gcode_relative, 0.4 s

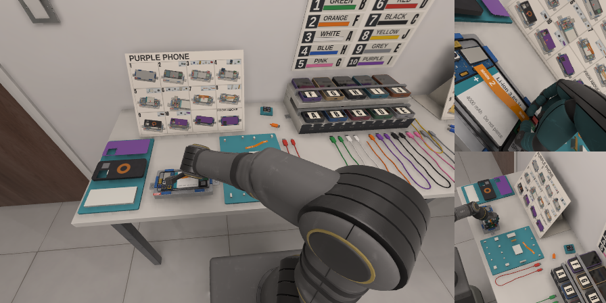R 401 203 28, -1 -6 -100, 100 8 -1, 4, tips 14 26 90, 16 48 92, 6 37 59. Base. Head -5 48. Camera 18 152 556, 67 -6 -74, -9 -100 0

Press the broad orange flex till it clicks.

G91 G1 X0.0 Y0.0 Z0.0 A0.0 B0.0 C0.0 S9.5
M100 (thumb) -0.1 -1.1 -0.1
M100 (index) -1.0 6.9 0.0
M100 (middle) 0.0 0.0 2.1
